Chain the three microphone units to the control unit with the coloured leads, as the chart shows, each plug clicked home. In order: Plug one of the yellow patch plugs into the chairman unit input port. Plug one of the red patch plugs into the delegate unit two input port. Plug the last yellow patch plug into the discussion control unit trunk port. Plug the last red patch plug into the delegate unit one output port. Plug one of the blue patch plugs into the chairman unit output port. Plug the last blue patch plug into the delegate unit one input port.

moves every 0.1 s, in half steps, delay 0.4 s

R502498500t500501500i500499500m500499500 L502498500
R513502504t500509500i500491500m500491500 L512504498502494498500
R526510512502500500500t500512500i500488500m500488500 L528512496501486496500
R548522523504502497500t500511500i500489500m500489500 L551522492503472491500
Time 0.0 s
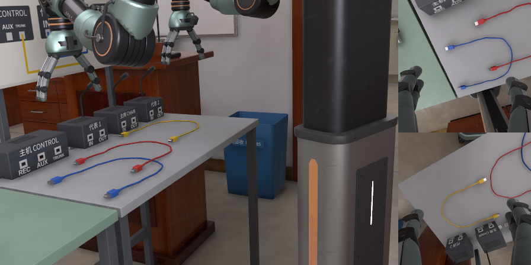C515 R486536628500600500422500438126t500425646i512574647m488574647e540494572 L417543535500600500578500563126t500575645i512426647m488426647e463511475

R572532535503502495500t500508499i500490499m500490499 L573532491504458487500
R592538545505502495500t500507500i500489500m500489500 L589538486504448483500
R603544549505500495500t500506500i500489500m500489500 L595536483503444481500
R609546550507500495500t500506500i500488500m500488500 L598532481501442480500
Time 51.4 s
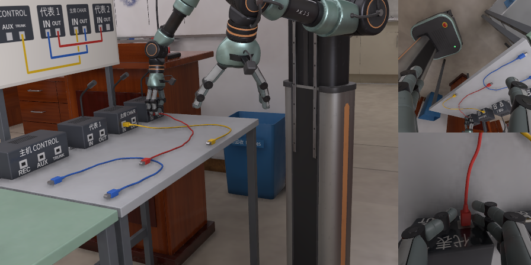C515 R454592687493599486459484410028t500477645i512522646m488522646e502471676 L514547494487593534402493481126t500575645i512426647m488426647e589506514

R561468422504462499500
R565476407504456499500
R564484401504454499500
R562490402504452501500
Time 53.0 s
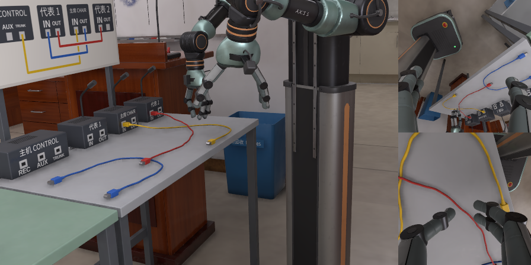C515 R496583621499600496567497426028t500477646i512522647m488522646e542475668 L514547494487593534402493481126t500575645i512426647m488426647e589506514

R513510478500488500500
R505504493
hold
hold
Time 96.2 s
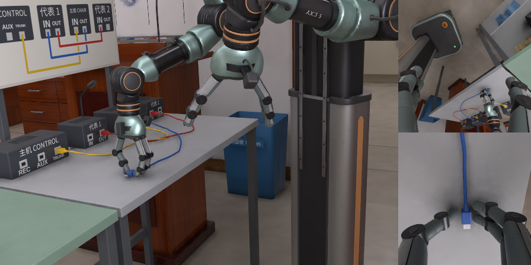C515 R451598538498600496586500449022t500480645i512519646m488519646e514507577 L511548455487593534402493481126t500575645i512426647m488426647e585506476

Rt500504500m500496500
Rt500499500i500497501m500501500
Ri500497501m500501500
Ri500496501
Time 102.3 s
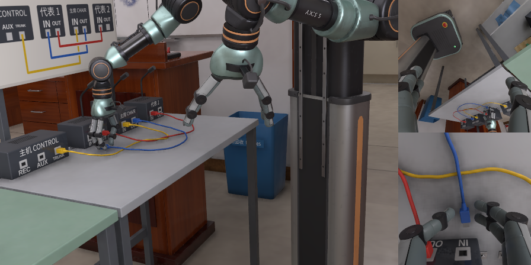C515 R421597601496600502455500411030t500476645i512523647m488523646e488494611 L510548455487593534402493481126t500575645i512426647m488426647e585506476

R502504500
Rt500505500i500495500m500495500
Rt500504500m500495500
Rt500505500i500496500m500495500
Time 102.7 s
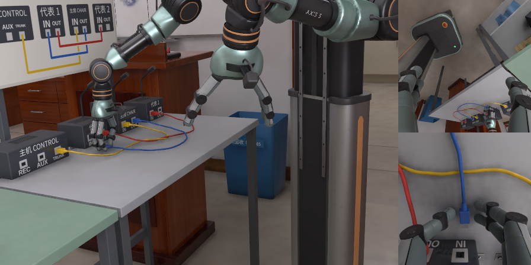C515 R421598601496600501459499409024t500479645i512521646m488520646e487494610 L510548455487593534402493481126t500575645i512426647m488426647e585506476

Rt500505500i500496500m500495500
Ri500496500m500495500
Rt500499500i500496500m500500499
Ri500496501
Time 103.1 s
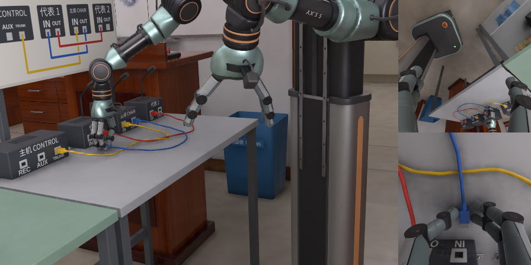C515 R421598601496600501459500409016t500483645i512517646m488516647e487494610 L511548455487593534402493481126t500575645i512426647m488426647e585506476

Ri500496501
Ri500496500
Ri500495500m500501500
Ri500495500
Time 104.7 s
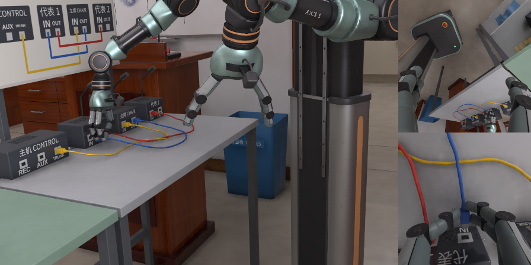C515 R418592605494599487457486411007t500486644i512508646m488514646e486488618 L510547456487593534402493481126t500575645i512426647m488426647e585506476

R500498502503504504500t500526486i500478489m500479491
R494498503505508505500i500478488m500479490
R492498503507510507500t500527485i500477488m500478490
R490496503505508505500
R493496505503504504500t500528484
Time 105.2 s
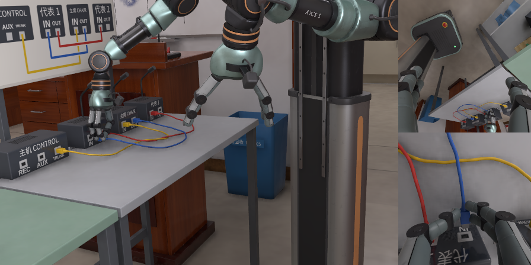C515 R418592605493599487456486411007t500486644i512508646m488513646e486488618 L510548455487593534402493481126t500575645i512426647m488426647e585506476

R493496505i500476487m500477489
R493498505
R493498505
R492498503
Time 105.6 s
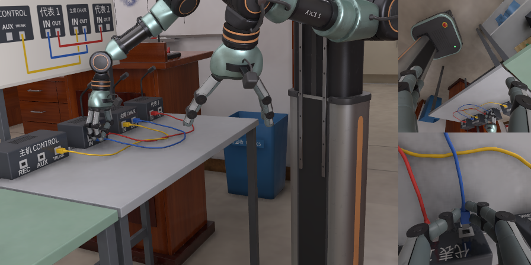C515 R416592606489599491452487413007t500486644i512508646m488513646e487488618 L510548455487593534402493481126t500575645i512426647m488426647e585506476

R492498503
R491496505
R489496508
R487498508
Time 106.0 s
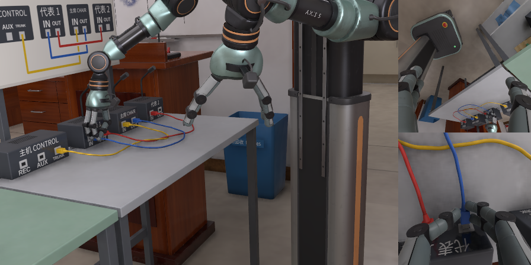C515 R414592607489599491452487413007t500486644i512508646m488513646e485488617 L510547455487593534402493481126t500575645i512426647m488426647e585506476

R487498508
R483496509
R481496511
R479498511
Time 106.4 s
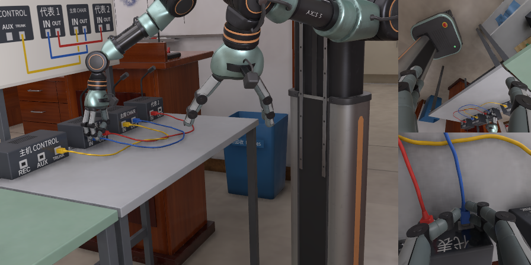C515 R412592608489599491452487413007t500486644i512508646m488513646e484489616 L511548455487593534402493481126t500575645i512426647m488426647e585506476

R479498511
hold
hold
hold
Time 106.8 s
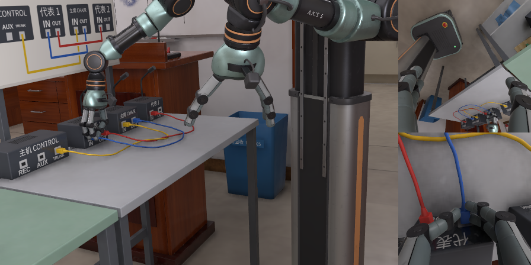C515 R411592608489599491452487413007t500486644i512508646m488513646e482489615 L511548455487593535402493481126t500575645i512426647m488426647e585506476

hold
R489498508
R494498503
R500498500
R506498497
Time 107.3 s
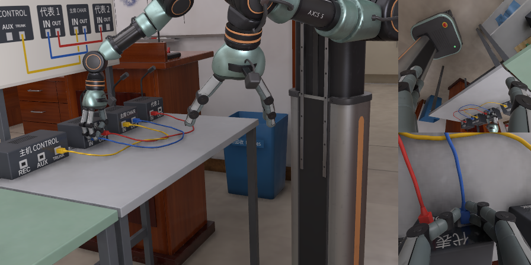C515 R411592608490599491452487413007t500486644i512508646m488513646e481489614 L511548455487593535402493481126t500575645i512426647m488426647e585506476

R510498497
R512498496
hold
hold
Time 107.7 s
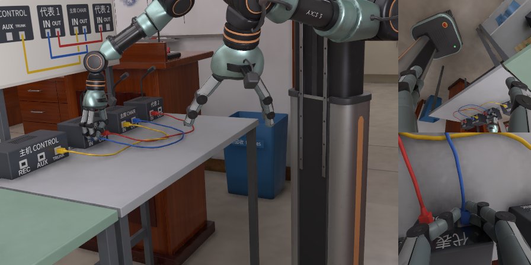C515 R411592608489599491452487413007t500486644i512508646m488513646e483489616 L510548455487593534402493481126t500575645i512426647m488426647e585506476

R508498497i500477487
R504498499t500520490i500485492m500484493
Rt500504498i500501498m500498498
R502498500t500492501i500512500m500507500
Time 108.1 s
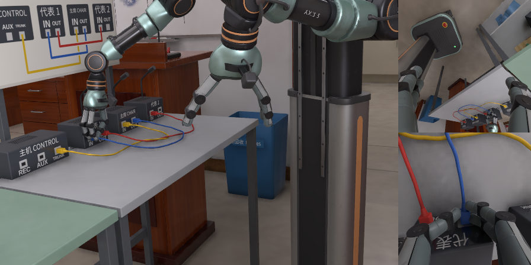C515 R411592608488599492452487413007t500486644i512508646m488513646e484488616 L510548456487593534402493481126t500575645i512426647m488426647e585506476

Rt500490502i500514501m500509501
R502494500t500492502i500511501m500506501
R508480497t500488501i500512501m500510501
R517462491t500485500i500515500m500515500
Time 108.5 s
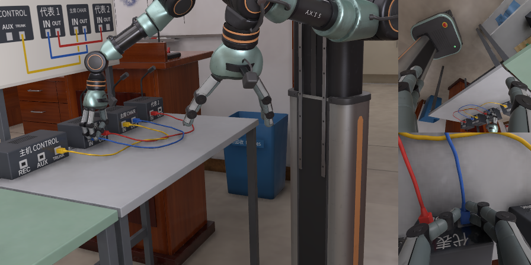C515 R411592608488599492452487413008t500486644i512509646m488514646e484488616 L510547455487593534402493481126t500575645i512426647m488426647e585506476

R538440482502500500500
R556426471504500497500
R575418460507500495500
R586418452509500495500m500501500
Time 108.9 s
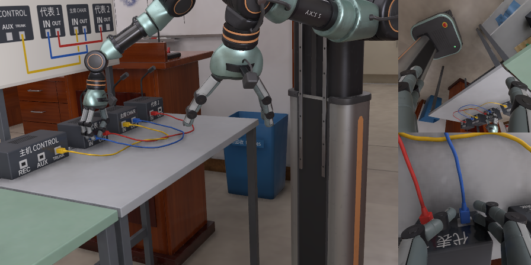C515 R412590608489599492452487413033t500474646i512525647m488524647e485486620 L510548455487593534402493481126t500575645i512426647m488426647e585506476

R589422450509500493500
R584430455509500493500
R562450466507500495500
R541466478505500495500
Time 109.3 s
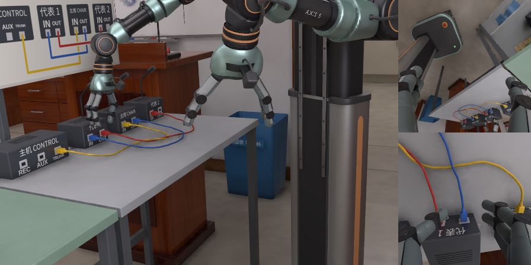C515 R424575601490599496452492413054t500464646i512535647m488536647e491473635 L510547456487593534402493481126t500575645i512426647m488426647e585506476

R523482488
hold
hold
hold
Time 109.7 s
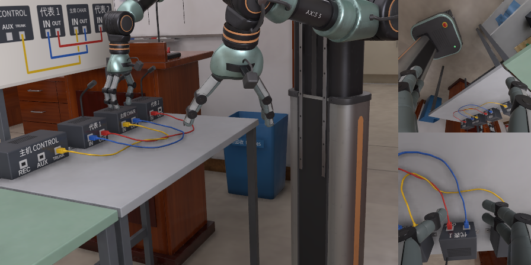C515 R439562593494600502452499413055t500463646i512535647m488536647e490462641 L510548455487593534402493481126t500575645i512426647m488426647e585506476

hold
hold
hold
hold
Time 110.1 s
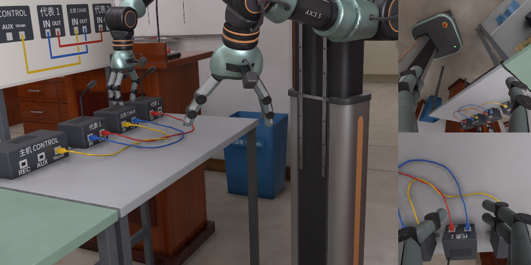C515 R441561592495600503452500413055t500463646i512535647m488536647e489461641 L510547455487593534402493481126t500575645i512426647m488426647e585506476

hold
hold
hold
hold
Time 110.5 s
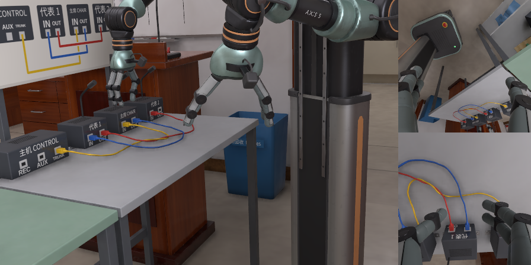C515 R441561592495600503452500413055t500463646i512535647m488536647e489461641 L510547455487593534402493481126t500575645i512426647m488426647e585506476

hold
hold
hold
hold
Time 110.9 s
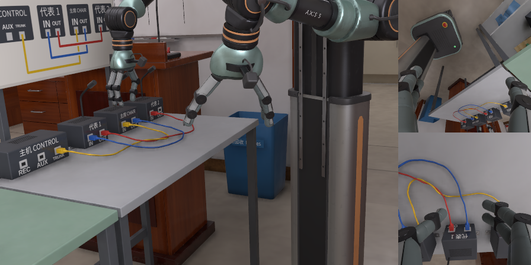C515 R441561592495600503452500413055t500463646i512535647m488536647e489461641 L510547455487593534402493481126t500575645i512426647m488426647e585506476

done
